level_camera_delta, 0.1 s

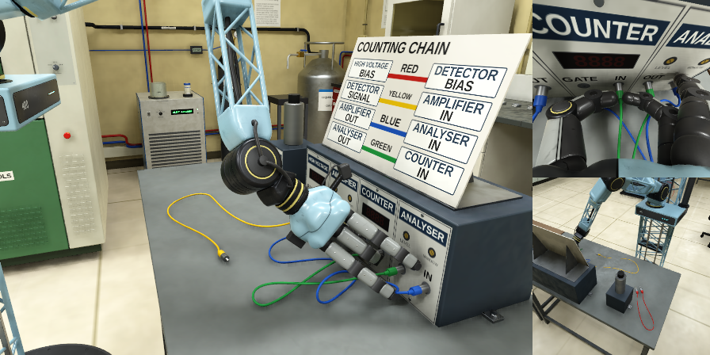R 192 363 613, 79 61 6, 19 -14 -97, 5, tips 0 -17 158, 30 95 176, 0 11 162, -30 93 177. Camera 418, 0 33 94, 100 0 0

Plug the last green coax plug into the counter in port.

R506501501500500500495t500515492i500500500m500476483r500501500
